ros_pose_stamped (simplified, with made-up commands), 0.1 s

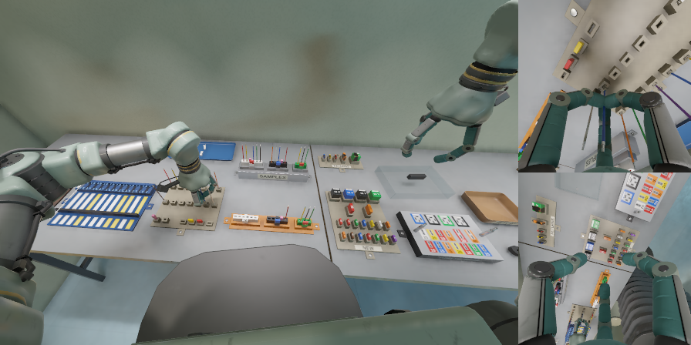R 395 -427 288, 0 0 -100, -93 36 0, 58, tips 0 -37 146, 32 19 147, -32 18 147. L 463 150 63, 0 0 -100, 52 85 0, 0, tips 0 6 131, 6 -3 132, -6 -4 132. Base. Camera 104 -8 570, 67 -6 -74, -9 -100 0
right_pose: {position: {x: 0.3954, y: -0.4266, z: 0.2883}, orientation: {x: 0.564, y: -0.826, z: 0.001, w: 0.002}}
right_gripper: {position: 0.0580}
right_thumb: {thumb_x: 0.0000, thumb_y: -0.0371, thumb_z: 0.1464}
right_index: {index_x: 0.0323, index_y: 0.0189, index_z: 0.1467}
right_middle: {middle_x: -0.0315, middle_y: 0.0184, middle_z: 0.1466}
left_pose: {position: {x: 0.4630, y: 0.1504, z: 0.0629}, orientation: {x: 0.270, y: 0.963, z: -0.002, w: 0.000}}
left_gripper: {position: 0.0000}
left_thumb: {thumb_x: 0.0000, thumb_y: 0.0061, thumb_z: 0.1315}
left_index: {index_x: 0.0065, index_y: -0.0030, index_z: 0.1321}
left_middle: {middle_x: -0.0063, middle_y: -0.0035, middle_z: 0.1322}
base: {forward: 0.0000, left: 0.0000, turn_left: 0.000}

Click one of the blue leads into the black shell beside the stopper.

right_pose: {position: {x: 0.3955, y: -0.4268, z: 0.2882}, orientation: {x: 0.564, y: -0.826, z: 0.001, w: 0.002}}
right_thumb: {thumb_x: 0.0000, thumb_y: -0.0372, thumb_z: 0.1463}
right_index: {index_x: 0.0321, index_y: 0.0188, index_z: 0.1467}
right_middle: {middle_x: -0.0314, middle_y: 0.0178, middle_z: 0.1461}
left_pose: {position: {x: 0.4630, y: 0.1487, z: 0.1087}, orientation: {x: 0.270, y: 0.963, z: -0.002, w: 0.001}}
left_gripper: {position: 0.0209}
left_thumb: {thumb_x: 0.0000, thumb_y: -0.0126, thumb_z: 0.1141}
left_index: {index_x: -0.0185, index_y: 0.0111, index_z: 0.1031}
left_middle: {middle_x: 0.0188, middle_y: 0.0106, middle_z: 0.1032}
base: {forward: 0.0001, left: 0.0000, turn_left: 0.000}
